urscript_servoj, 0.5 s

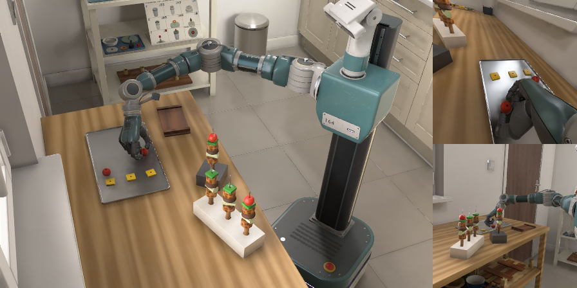R joints 94 77 -104 62 134 -66 -40, 522 -481 768, -16 33 -93, 93 36 -3, 21, tips 17 22 106, 17 72 108, 6 44 74, -10 40 66, -22 39 59. Torso joints 494. Base. Camera 1335 469 1820, -61 -48 -63, -63 78 2
servoj([1.6463, 1.3385, -1.8209, 1.0885, 2.3457, -1.1507, -0.6933])
rq_move(199)
set_thumb([0.017, 0.022, 0.106])
set_index([0.017, 0.072, 0.108])
set_middle([0.006, 0.044, 0.074])
set_ring([-0.010, 0.040, 0.066])
set_little([-0.022, 0.039, 0.059])
set_torso([0.494])
set_base([0.000, 0.000, 0.0000])

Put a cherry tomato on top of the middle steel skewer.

servoj([1.6450, 1.3379, -1.8199, 1.0831, 2.3471, -1.1540, -0.6969])
rq_move(218)
set_thumb([0.016, 0.024, 0.106])
set_index([0.018, 0.066, 0.107])
set_middle([0.006, 0.044, 0.073])
set_little([-0.021, 0.039, 0.059])
